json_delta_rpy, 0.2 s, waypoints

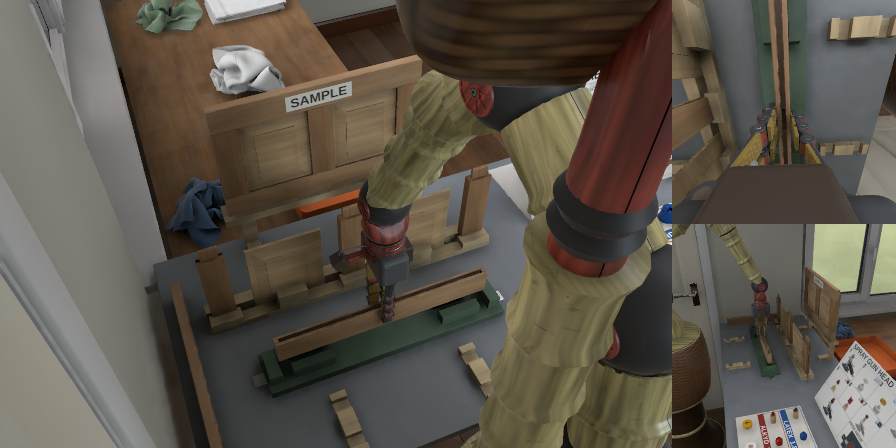R 481 86 894, 0 0 -100, -100 -6 1, 18. Camera -162 338 1841, 67 -18 -72, -29 -95 -4

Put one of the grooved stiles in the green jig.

{"arm": {"position": {"x": -0.4, "y": -0.7, "z": -3.6}, "rotation": {"roll": 0.3, "pitch": -0.5, "yaw": 0.0}, "grip": 0.00}}
